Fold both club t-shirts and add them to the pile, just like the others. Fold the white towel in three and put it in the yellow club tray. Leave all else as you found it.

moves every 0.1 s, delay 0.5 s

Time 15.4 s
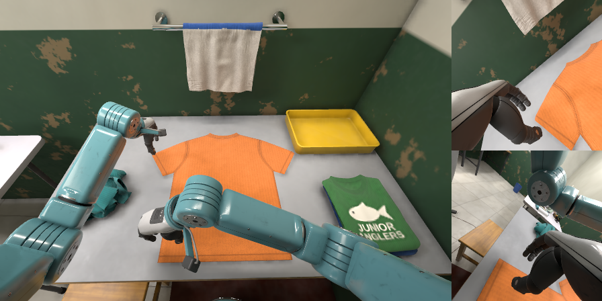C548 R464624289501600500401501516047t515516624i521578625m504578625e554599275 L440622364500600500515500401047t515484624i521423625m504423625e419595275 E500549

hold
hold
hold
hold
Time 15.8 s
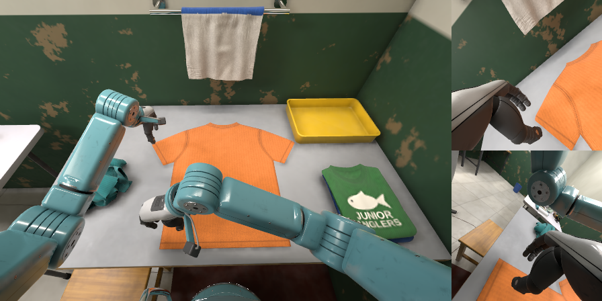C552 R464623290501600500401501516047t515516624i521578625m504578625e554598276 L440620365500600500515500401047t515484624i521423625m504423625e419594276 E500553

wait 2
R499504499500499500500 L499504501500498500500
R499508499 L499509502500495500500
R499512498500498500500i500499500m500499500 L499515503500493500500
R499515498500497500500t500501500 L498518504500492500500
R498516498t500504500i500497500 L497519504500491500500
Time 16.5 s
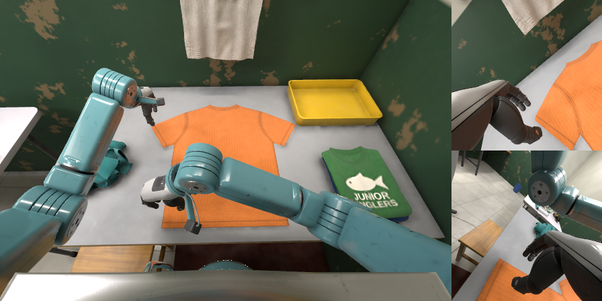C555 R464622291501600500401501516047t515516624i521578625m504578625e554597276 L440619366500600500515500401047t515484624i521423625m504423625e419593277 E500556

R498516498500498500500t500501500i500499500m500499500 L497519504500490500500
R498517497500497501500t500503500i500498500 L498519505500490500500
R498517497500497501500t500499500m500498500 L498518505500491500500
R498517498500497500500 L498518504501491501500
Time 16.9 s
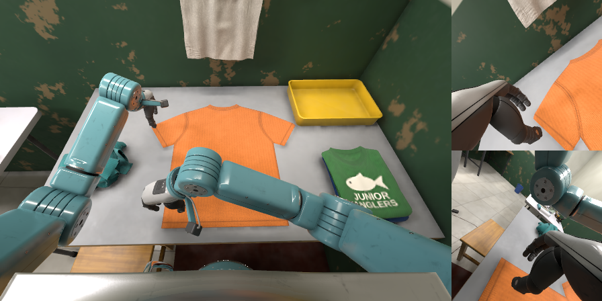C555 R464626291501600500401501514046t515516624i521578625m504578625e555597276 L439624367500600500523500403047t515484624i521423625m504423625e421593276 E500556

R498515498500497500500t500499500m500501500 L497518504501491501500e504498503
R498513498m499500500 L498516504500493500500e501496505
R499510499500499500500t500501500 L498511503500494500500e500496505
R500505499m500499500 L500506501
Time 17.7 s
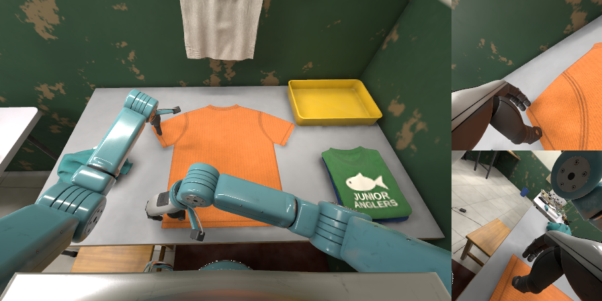C555 R462639289500600500400500507043t515518624i521575625m504576625e555599272 L437639371500600500547500412047t515484624i521423625m504423625e427594278 E500556

R500502500 L499502500
R500503500 L500503500
hold
R500502500 L500503500
R500503500 L500503500
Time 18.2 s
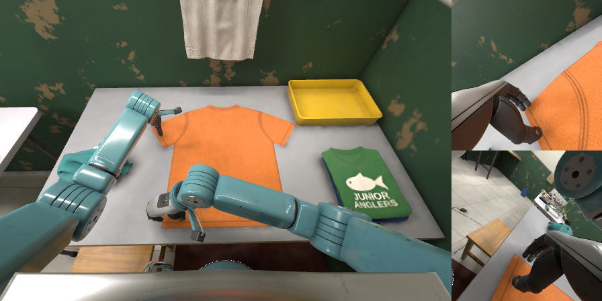C555 R462640289500600500400500506042t515519624i521575625m504575625e555600272 L437640371500600500549500413047t515484624i521423625m504423625e428593279 E500556

R500503500 L500503500
R500503500 L500503500
R500503500 L500503500
R500503500 L500503500
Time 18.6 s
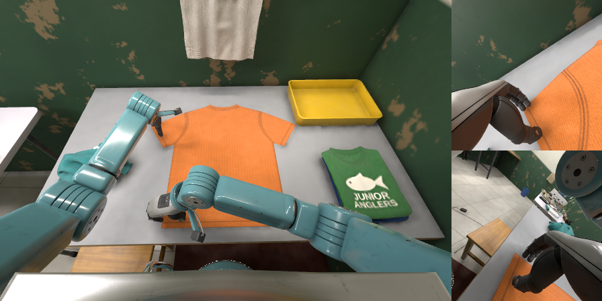C555 R462641289500600500400500506042t515519624i521575625m504575625e555600272 L437641371500600500549500413047t515484624i521423625m504423625e428593279 E500556

R500502500 L500502500
R500503500 L500502500
R500503500t500501500i500499500 L500503499t500499500i500501500
R501503500t500507499i500495499m500498500 L500503499t500492500i500505500m500502500
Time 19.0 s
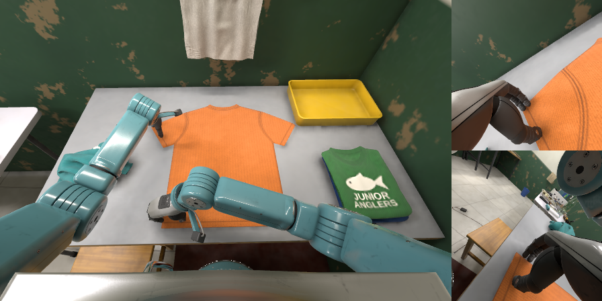C555 R462643288500600500400500506042t515519624i521575625m504575625e555600272 L437643371500600500549500413047t515484624i521423625m504423625e428593279 E500556

R502503500t501516497i500490498m500495499 L500504500t501483497i500511498m500505499
R503503500t502525494i500484496m500492498 Lt502474494i500517496m500509498
R503503500t502524493i500485496m500491498 Lt502475493i500517496m500510498
R503502500t502517494i500488497m500492498 Lt501482495i500512497m500509499
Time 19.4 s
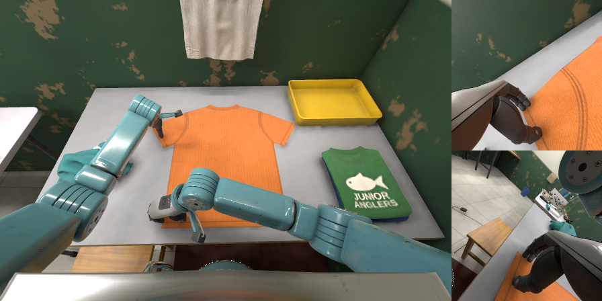C555 R462644288500600500400500506042t515519624i521575625m504575625e555600271 L437644371500600500549500413047t515484624i521423625m504423625e428593279 E500556

R502502500t501510497i500492498m500493499 Lt501490497i500508498m500507499
R502502500t501506499i500493499m500495500 Lt500495499i500505499m500505500
R503502500t501508498i499492498m500496500 L500502500t500495499i499507499m500504500
R503503500i499491498m500496500 L500503500t500496499
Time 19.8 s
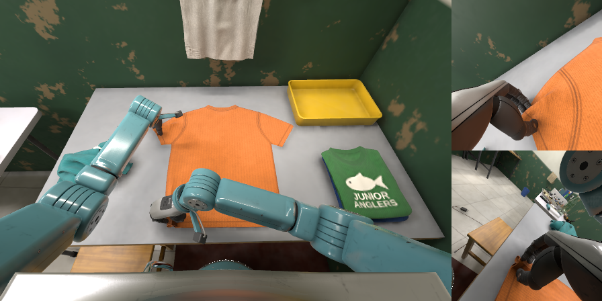C555 R463644288500600500400500506015t516536621i521562623m504569623e556600271 L437644371500600500549500413018t517465621i521436623m504429623e428594279 E500556

R503503500t501510496i499489497m500495499 Lt500492497i499509498m500504500
R504503500t501510497 Lt500492498m500504500
R504504500t501513495i500488496m500495499 Lt501488496i500511497m500505500
R504504500t501514495i500487496m500495499 L500503499t501487495i500512496m501505499
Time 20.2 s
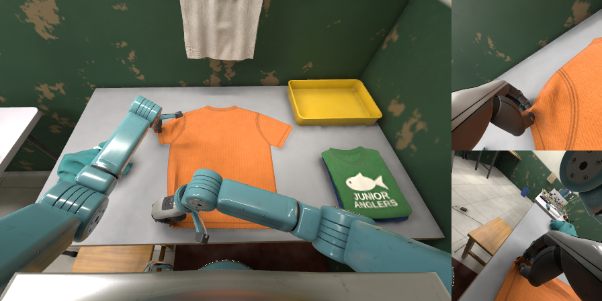C555 R463644289500600500400500506002t517543620i521558623m504562623e557601271 L437644371500600500549500413002t517457619i521441622m504438622e428594279 E500556

R504504500t501515494i500486495m500494498 Lt501485494i500513495m501506498
Ri499485495m500493498 Li499514495
R503504500t502516493i499485494 L500503499t501484494m500506498
hold
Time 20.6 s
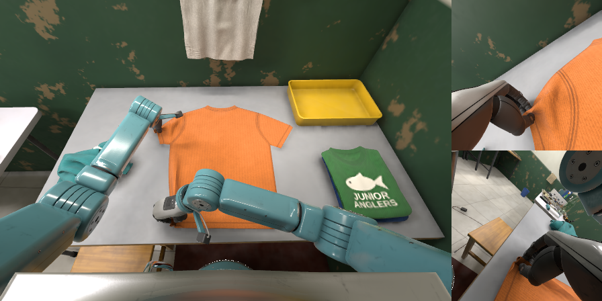C555 R464644289499600500400499506001t516543620i520558624m504560623e558601271 L437644371500600501549501413001t517457620i520442623m504441623e428594279 E500556

Rt502517493i500484494m501493498 Lt501483493i500515494m500506498
R502503500 Li500516494
L499503500m500507498
R501504500t502518492i499483493m500493497 Lt501482492
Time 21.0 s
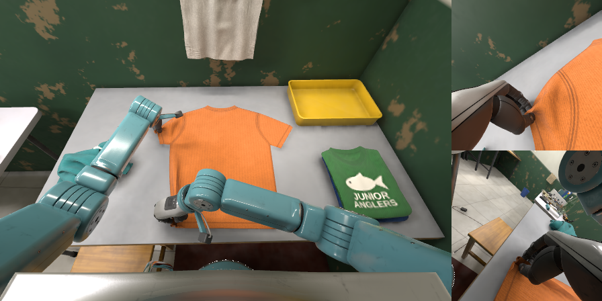C555 R465644289499600500400499506000t516543621i520558624m504558624e558601271 L437644371500600501549501413000t517457621i520442624m505443623e428594279 E500556

Rm500492496 Li500517493m500507497
hold
Rt501519492
Rm501493497
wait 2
L500502500
R501503500500499500500 L501500500
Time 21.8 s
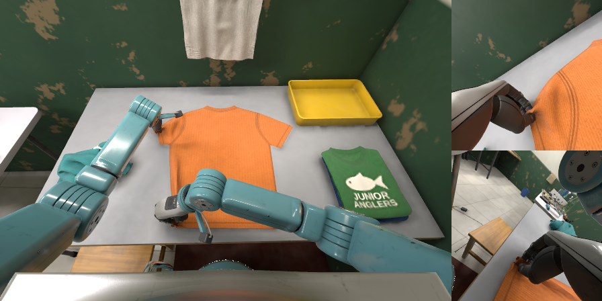C555 R465644289499600500400499506000t517543622i521557625m504557624e559601271 L437644371500600500549501413000t517458622i521443625m504444624e428594279 E500556

R502501500 L502496500499501500500
R502500500500500501500 L504491500500502501500m501507497
R503497500i499482493 L506486500500503501500t501481492
R503495500500500502500t501519491m500493497 L507483500500503501500
R503493500500500503500 L509481501500503501500
R503493499500500503500t501520491m500493497 L511481501500504501500t500480491i498518493
R504493499500499503500 L513480501500505502500
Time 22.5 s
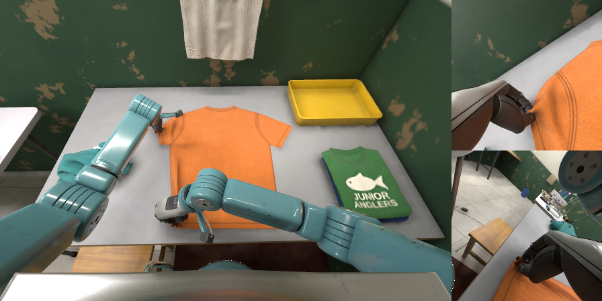C555 R466644288499600500400499506000t517543622i521558625m504557624e559601271 L438643371500600500548500412000t518458622i522443625m504444624e428594279 E500556

R504493500500499503500 L514481501499505502500m500508497e498494507
R505493501500500504500i497482492 L515482500499506502500i500519492e494491509
R505493500500500504500 L515483500499506502500e497492508
R506493500500499504500 L517483500500507502500t501479490m500508496
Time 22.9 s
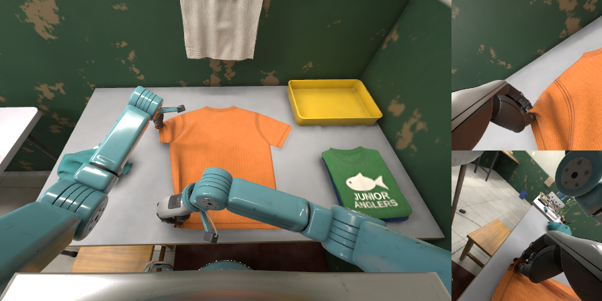C555 R467641288495600500400495506000t517543622i523557625m504555624e562601270 L441635371498600500544501410000t518457622i522442625m505444624e428593279 E500556

R506493500500499504500t501520491m501494498 L519484500500507502500i498519492
R506495500499500504500 L519486501499507502500
R506495500500500505500 L519488500499507502500
R507495500500499505500m500494497 L520488500499507503500
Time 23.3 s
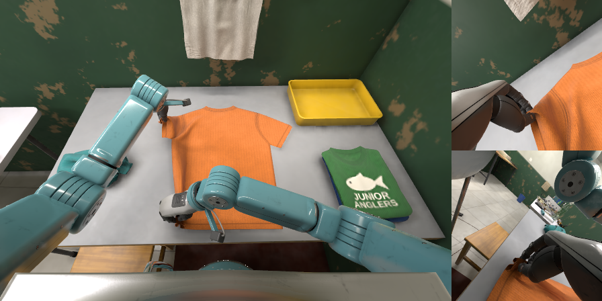C555 R469638288490599500401490505000t517543622i524557625m504554624e566601270 L448626371494600500535502406000t518458622i522443626m504445625e427590283 E500556

R507495500500499506500 L522489500499508503500
R507496501500500506500 L523491501500509503500
R507497500500500506500 L523493500500509503500
R507498499500499506500 L523494500499509503500
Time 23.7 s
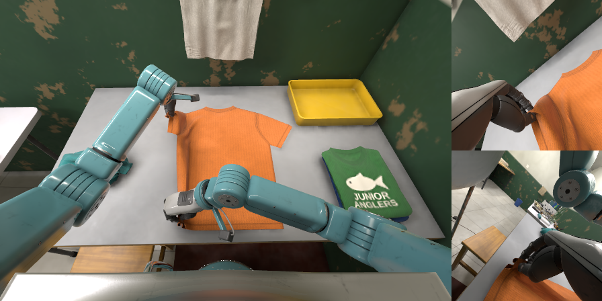C555 R471635288483599500402483505000t517543622i524557625m505554624e571601269 L456620371491600500525502403000t518458622i522443626m504446625e430588285 E500556

R508499500500499505500 L523496501499508503500
R508499501500499506500 L524499500500509503500
R508500500500499506500 L524501500500509503500
R508500500500500506500i495481492 L524503500500509502500
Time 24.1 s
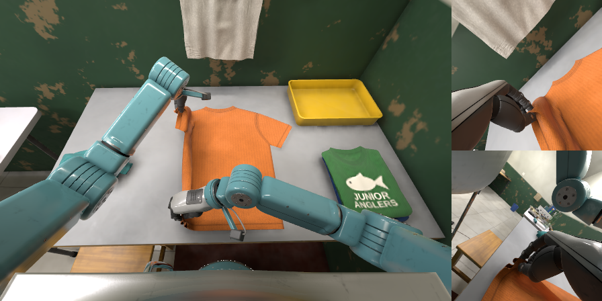C555 R474633289476597500403476504000t517543622i524557625m504554624e575601268 L464616371487599501514502401000t518458622i522443626m504446625e433586288 E500556

R507500500500500506500 L524504500499509502500
R507501500500499506500 L524505500499509503500
R507501500500499506500t503520491 L522505500500509503500
R508502500500500505500 L521508500500508503500
